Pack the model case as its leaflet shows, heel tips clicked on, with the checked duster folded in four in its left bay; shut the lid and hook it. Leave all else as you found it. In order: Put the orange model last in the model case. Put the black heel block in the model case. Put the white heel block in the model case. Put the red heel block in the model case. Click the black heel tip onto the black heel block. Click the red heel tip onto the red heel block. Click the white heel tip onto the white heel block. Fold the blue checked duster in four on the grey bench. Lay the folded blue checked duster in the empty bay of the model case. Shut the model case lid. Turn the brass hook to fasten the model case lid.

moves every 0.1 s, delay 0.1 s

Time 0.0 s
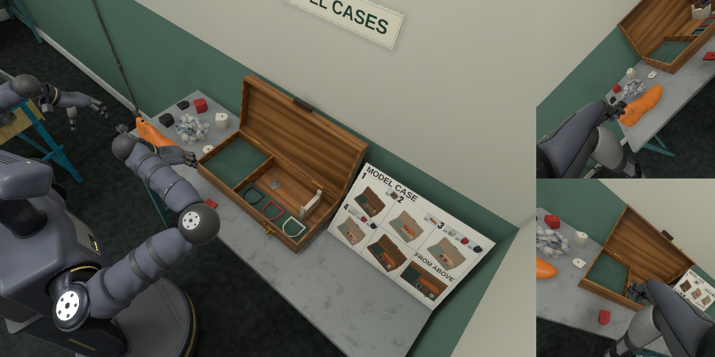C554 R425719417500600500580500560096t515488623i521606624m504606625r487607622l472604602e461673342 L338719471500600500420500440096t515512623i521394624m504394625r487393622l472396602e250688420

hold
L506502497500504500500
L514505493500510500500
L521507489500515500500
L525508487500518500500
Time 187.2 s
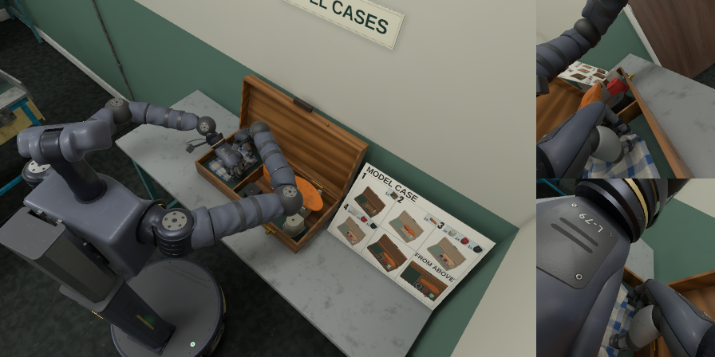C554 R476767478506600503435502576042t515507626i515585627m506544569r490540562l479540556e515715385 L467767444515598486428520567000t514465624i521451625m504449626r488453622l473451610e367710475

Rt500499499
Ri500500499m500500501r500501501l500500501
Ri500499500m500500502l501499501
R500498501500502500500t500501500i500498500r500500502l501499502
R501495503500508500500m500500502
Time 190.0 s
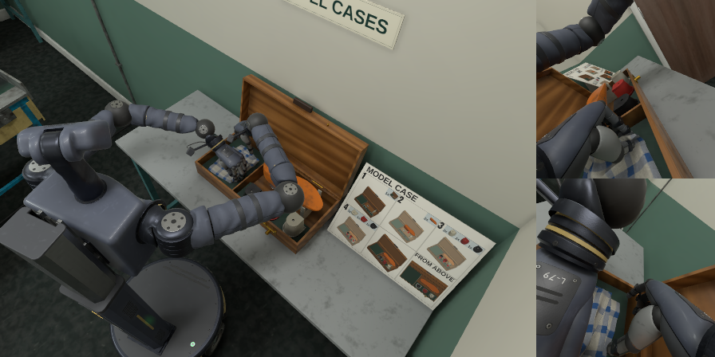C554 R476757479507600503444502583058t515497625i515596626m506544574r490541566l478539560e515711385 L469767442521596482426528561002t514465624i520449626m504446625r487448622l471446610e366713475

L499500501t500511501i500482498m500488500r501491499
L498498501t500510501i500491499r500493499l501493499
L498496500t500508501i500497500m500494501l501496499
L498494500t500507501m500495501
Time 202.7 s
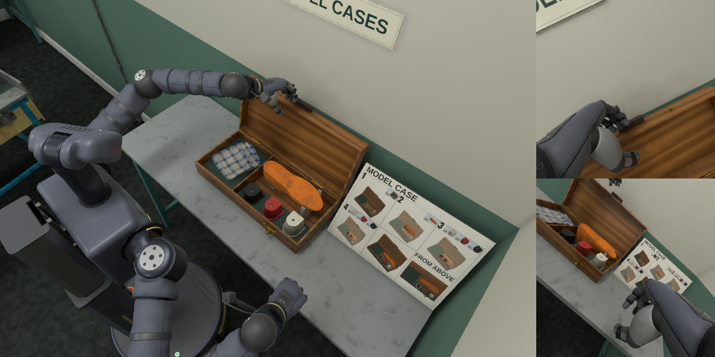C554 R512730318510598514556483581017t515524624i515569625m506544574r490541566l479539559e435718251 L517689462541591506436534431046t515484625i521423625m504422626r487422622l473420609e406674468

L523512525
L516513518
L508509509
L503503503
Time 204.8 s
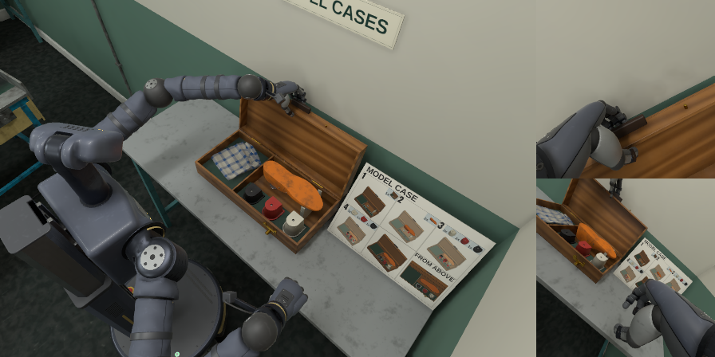C554 R512730318509599514556483581017t515524624i515569625m506544574r490541566l479539559e435718251 L524700469538593503435529430039t515479625i521425625m504425626r487426622l473425609e412681465

L490494489491500508500t500493498i500505499m500503499r500502499
L491495490493500506500t500492498i500507499m500504499l500502500
L491497491496500504500m500504499
L492498491498500502500t501494499i500505500r500501500
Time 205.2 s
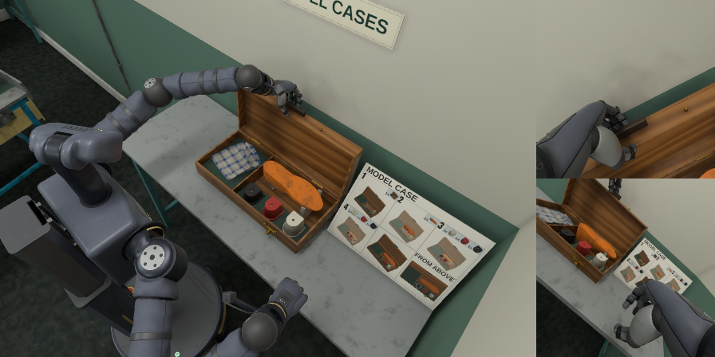C554 R512730318510599514556483581017t515524624i515569625m506544574r490541566l479539559e435718251 L519697464528596492433513427029t515472623i521427625m504428625r487427621l473429609e413679463

L492499492t501493499i500505500m500504500l500502500
L492499492t501493498i500506499m500504499l500502500
L493500492501500499500t500493498i500506498m500505499r500501500l500503500e492496506
L495500495t500493498i500507498m500505499l500503500
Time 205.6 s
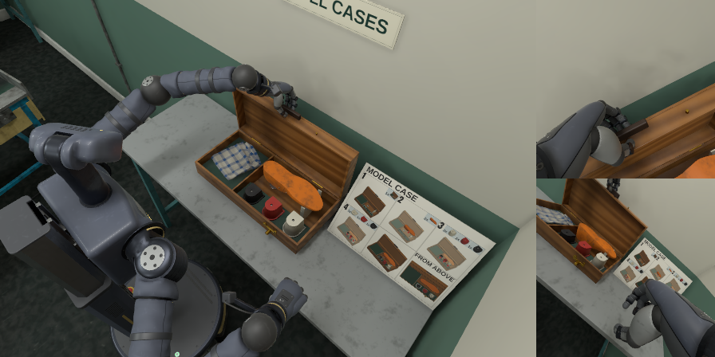C554 R512730318510599514556483581017t515524624i515569625m506544574r490541566l479539559e435718251 L516696460526596490432511427018t516464622i521432625m504431625r488429621l472431609e411678464

L497500498i500506499r500500501
L499501499500500500500t500495499i500506499m500503500r500500501l500502500
L500501500t501494498i500506499m500504499r500500501l500502500
Lt501492497i499507498m500504499r500501500l500502500
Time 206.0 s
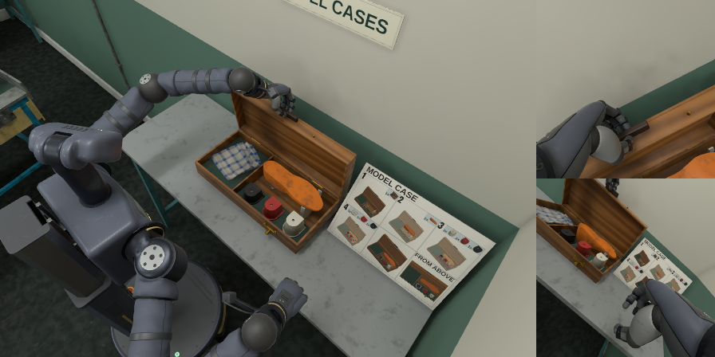C554 R512730318510599514556483581017t515524624i515569625m506544574r490541566l479539559e435718251 L514696459527596492433513427009t516459621i521436624m504435624r488431621l472434609e409676465

L500500500t501491497i499508498m500505499l500502500
Lt501490496r500501500
Lt501489496i500509498m500505499
Lt501487495i500510498r500501500l500501500
Lt502486494i500510497m500506498r500501500
Lt502485494i500511497m500507498r500501500l500502500
L498501498501500499500r500501500
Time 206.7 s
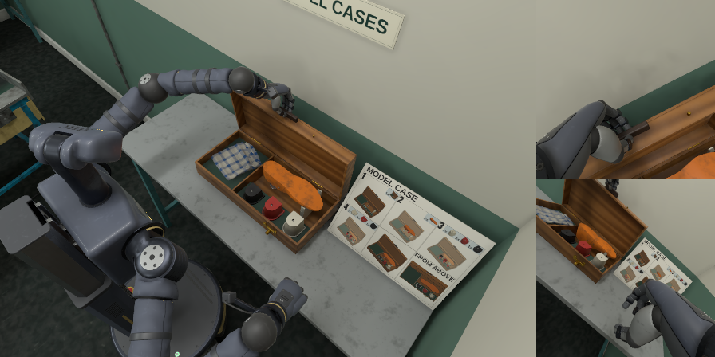C554 R512730318510598514556483581017t515524624i515569625m506544574r490541566l479539559e435718251 L514696459527596492433513427007t516459621i521437625m504436625r488433621l472438609e409676465

L496502496r500501500
L495502495501500499500i499512496r500501500l500501500
L495502495501500498500
L495502494502500498500
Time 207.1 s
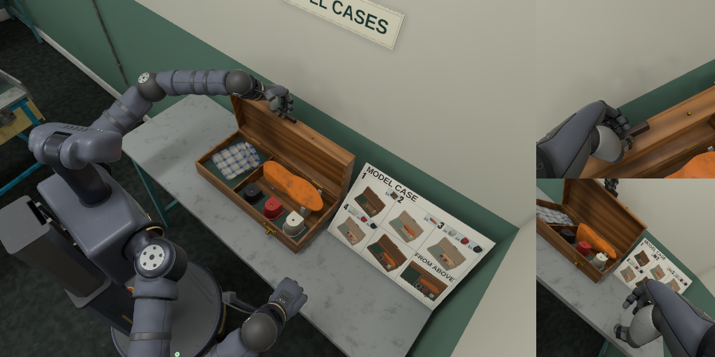C554 R512730318510598514556483581017t515524624i515569625m506544574r490541566l479539559e435718251 L513696457529595493433515427007t516459621i521437625m504436625r488434621l472439609e408676467

L494502494
L495502495501500499500
L496502496501500499500
L496502496t502484493m501508497r500501500
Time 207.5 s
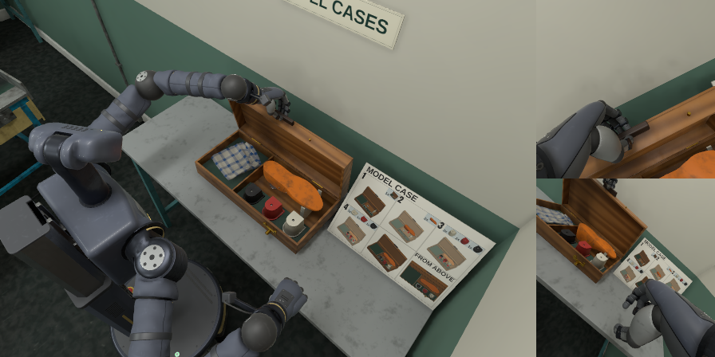C554 R512730318510598514556483581017t515524624i515569625m506544574r490541566l479539559e435718251 L511696455532595496433519428007t516459621i521437625m504437625r488434621l472440609e406676469

L497502497
hold
hold
L490504490502500497500
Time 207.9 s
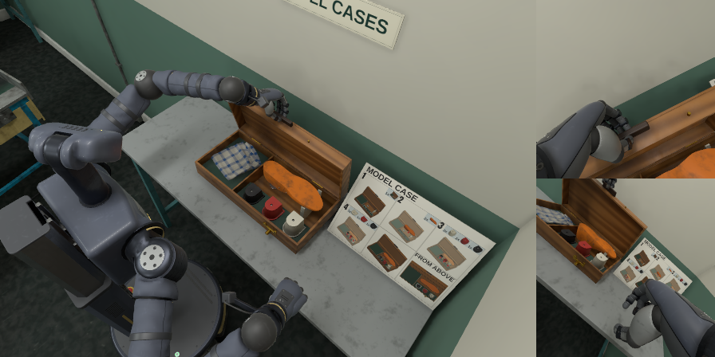C554 R512730318510598514556483581017t515524624i515569625m506544574r490541566l479539559e435718251 L510697454532595496433519428007t516459622i521437625m504437625r488435621l472440609e405676469

L480507479505500493500
L472512471507501489500e482499514
L468517467508501487500e484499512
L466522466508502487500
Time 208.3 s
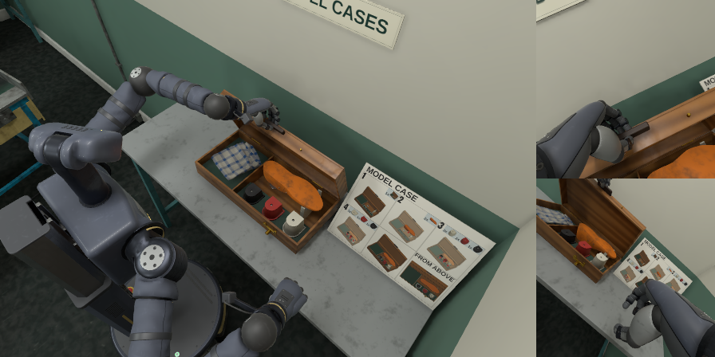C554 R512730318510598514556483581017t515524624i515569625m506544574r490541566l479539559e435718251 L501699445543590504436534431007t516460622i521438625m504437625r488435620l472440609e401676473

L467526467508502487500t502482492m500507498r500499501l500501500
L469530468507502487500
L471534470507503487500t502480491i500509497m500506498r499498502e510513497
L474538473508503487500
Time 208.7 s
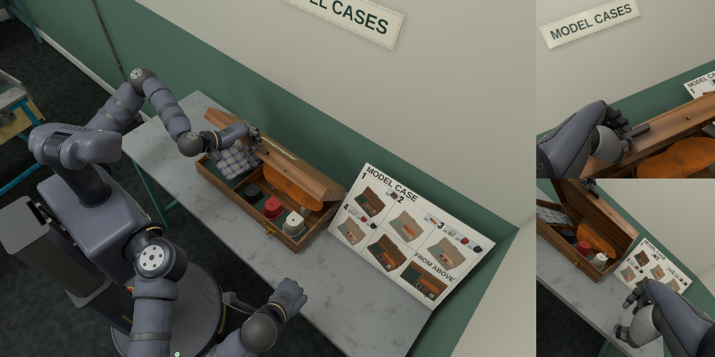C554 R512730318510598514556483581017t515524624i515569625m506544574r490541566l479539559e435718251 L488709431561578514444555439008t516461623i521439624m504438625r488435620l472440609e399679476

L476541475508503488500
L479545477507503488500e526527487
L481547480507504488500e527528483
L484550484507504488500t503477490i499506498r500497502e526537482
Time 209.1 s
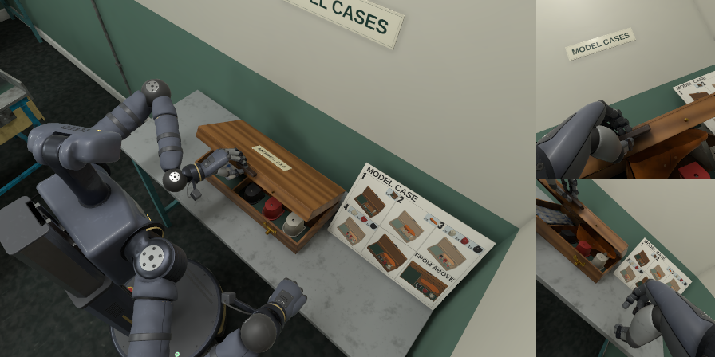C554 R512730318510598514556483581017t515524624i515569625m506544574r490541566l479539559e435718251 L478725420575562523454574450009t515463623i521440624m504438625r488435619l472440609e408686471

L488550487507505488500t503476489e516560491
L492546491506504489500e501575502
L496541495505504491500t502480491i500509497m500507497r500499501e491569504
L500532499504503493500t500488495i500507498m500506498r500500501e489548503
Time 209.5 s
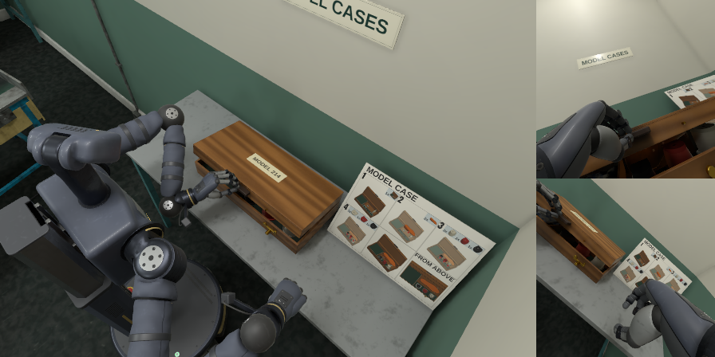C554 R512730318510598514556483581017t515524624i515569625m506544574r490541566l479539559e435718251 L471743413585546524465586462002t517457621i521442624m504438625r488434620l472440609e416709466

L502523501503502496500t500487495i500507498m500507498e489532503
L503514503502501497500t501485494r499499501e490520505
L504509504t501484493r499499501e492513504
L505506504r499499501e493510504
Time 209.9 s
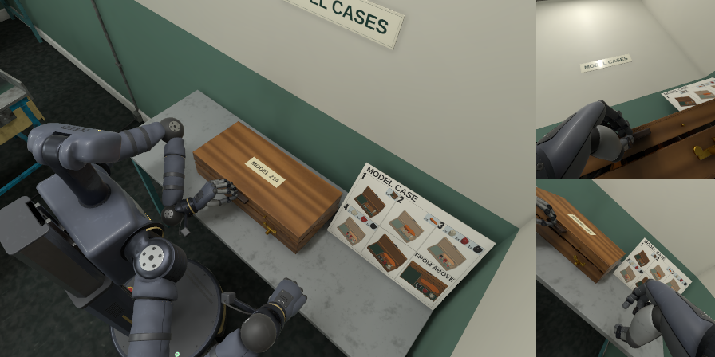C554 R512730318510598515556483581017t515524624i515569625m506544574r490541566l479539559e435718251 L470751412589539524470590468001t516459622i521445623m504440625r488436620l472440609e412725466

L505504505500500499500e493508504
L505504505r500499501e492509504
L505504505t502483492e492509504
L505504505500500499500r500499501e492509504
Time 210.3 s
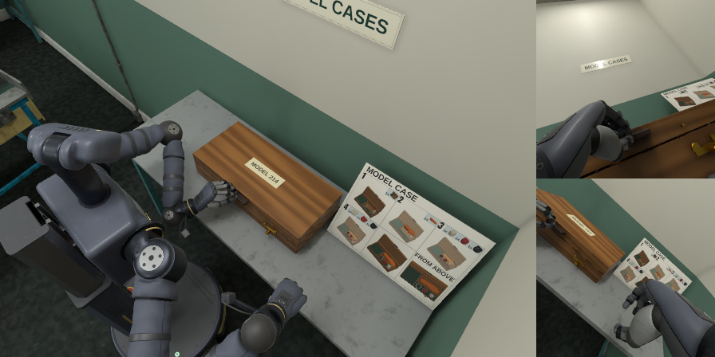C554 R512730317510598515556483581017t515524624i515569625m506544574r490541566l479539559e435718251 L470752411589538524470590468001t516459622i521446623m504440625r488437620l472440609e410729467

L505504505e493508503
L505504505500500499500e492508504
L505504505r499499501e492508503
L505504505500500500500
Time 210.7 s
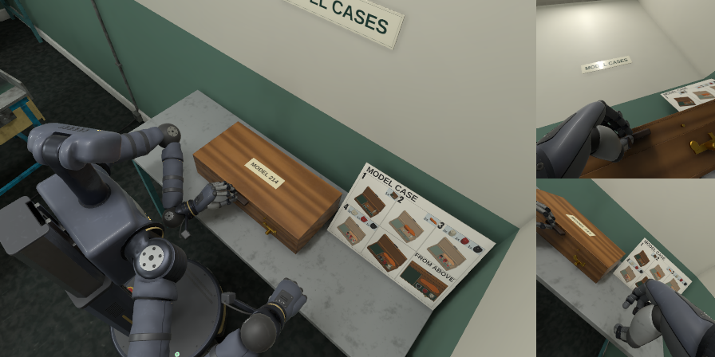C554 R512730317510598515556483581017t515524624i515569625m506544574r490541566l479539559e435718251 L470753411590537524471591469001t516459622i521446623m504440625r488437620l472440609e407734467

L505504505500500500500
Lr500500501
hold
L501501501500500500500
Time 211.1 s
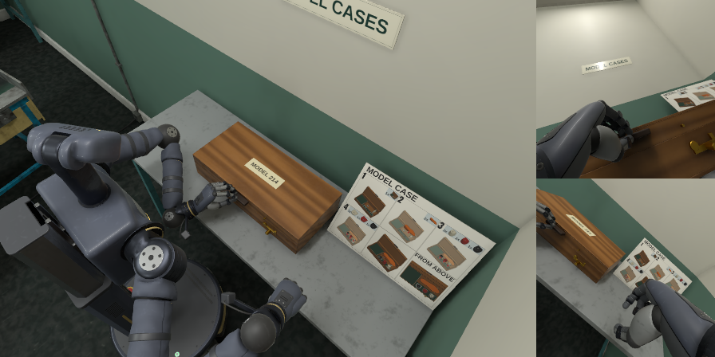C554 R512730317510598515556483581017t515524624i515569625m506544574r490541566l479539559e435718251 L470754411590536524472591469001t516458622i521445623m504439625r488438620l472440609e406735467

hold
hold
Lr500502500
L500500500
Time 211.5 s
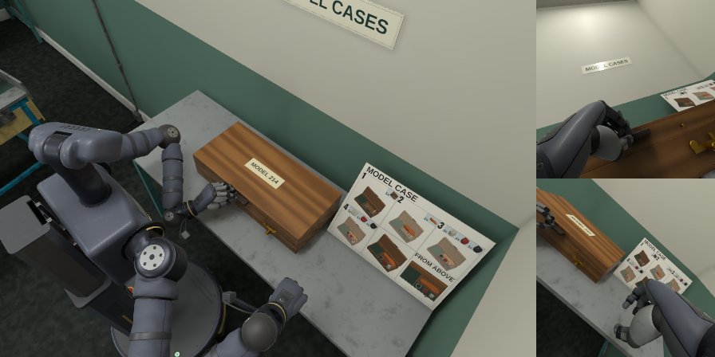C554 R512730318510598514556483581017t515524624i515569625m506544574r490541566l479539559e435718251 L470754411590536524472591470001t516458622i521445623m504439625r488437621l472440609e406735467

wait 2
Lt502484493
hold
Lt501488495i499503499m501505498l500499500
Lt500499499i500497501m500501499r500499500l500496500
Lt499511502i500491502m500496500r500496500l500492500
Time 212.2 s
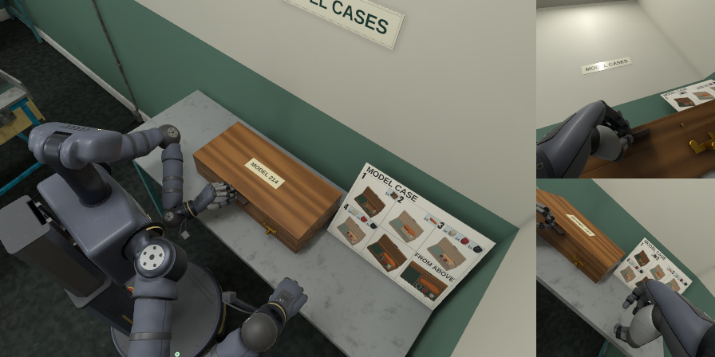C554 R512730318510599514556483581017t515524624i515569625m506544574r490541566l479539559e435718251 L470754411590536524472591470000t516458622i521445623m504439625r488437621l472440609e406735467

Lt499515503i500489502m500494500l500492500
Lt499517503r499496500
Lt500508501r499496501
Lt500502500
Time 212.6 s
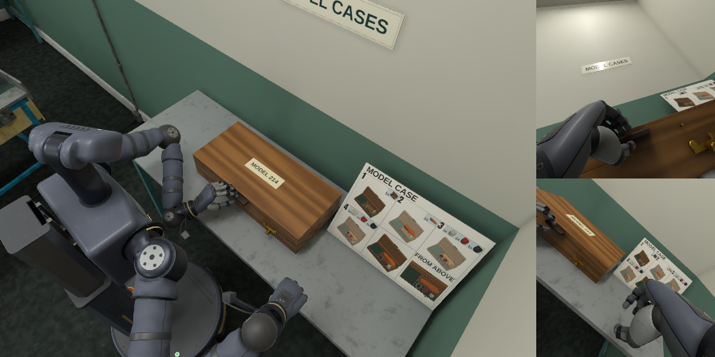C554 R512730318510599514556483581017t515524624i515569625m506544574r490541566l479539559e435718251 L470754411590536524472591469022t515471624i521435625m504434625r488435621l472432609e406735467

hold
L498500498r499496501e498505499
L494500494500500501500e493514498
L489500489r500498500e491521495
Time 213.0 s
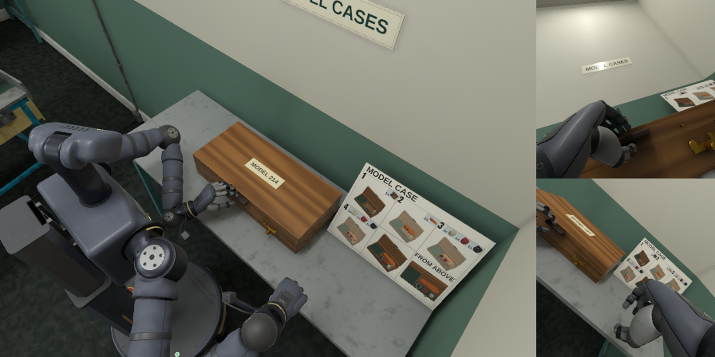C554 R512730318510598514556483581017t515524624i515569625m506544574r490541566l479539559e435718251 L469754411590536524472591469025t515473624i521434625m504433625r487433622l472431609e406736467

L485499484r501501500e492524492
L487499486r501502500e494518492
hold
hold
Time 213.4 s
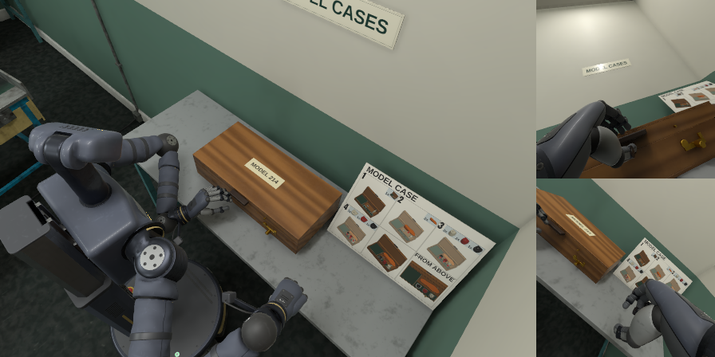C554 R512730318510599514556483581017t515524624i515569625m506544574r490541566l479539559e435718251 L464753405590537524471591469025t515473624i521434625m504433625r488432622l472431609e403745464

hold
hold
Lt506497500i501494501m500499501
Lt530485497i502473500m500488503r499493501l500498500
